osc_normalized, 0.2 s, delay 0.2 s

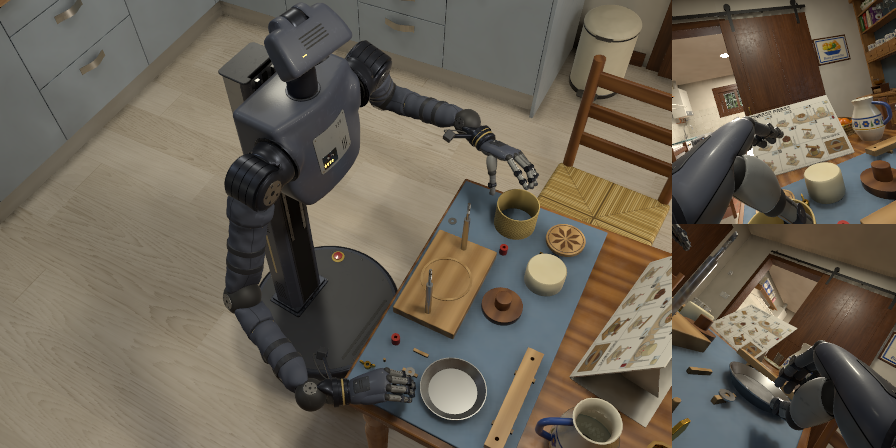R 517 -313 827, 59 50 -64, 49 41 77, 12, tips 15 33 124, 21 61 126, 4 61 126, -12 61 122, -28 64 109. L 484 255 946, 58 -50 -65, -75 -1 -66, 96, tips 15 12 123, 21 -106 124, 4 -106 125, -13 -107 122, -28 -104 102. Base. Camera 842 -858 2295, -40 46 -79, 81 57 -8

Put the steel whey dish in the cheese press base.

[0.017, 0.009, -0.020, 0.000, 0.000, 0.000, 0.75, 0.000, 0.000, 0.000, 0.000, 0.000, 0.000, 0.000, 0.000, 0.000, 0.000, 0.000, 0.000, 0.000, 0.000, 0.000, 0.000, 0.000, 0.000, 0.000, 0.000, 0.000, -1.00, 0.000, 0.000, 0.000, 0.000, 0.000, 0.000, 0.000, 0.000, 0.000, 0.000, 0.000, 0.000, 0.000, 0.000, 0.000, 0.000, 0.000, 0.000]
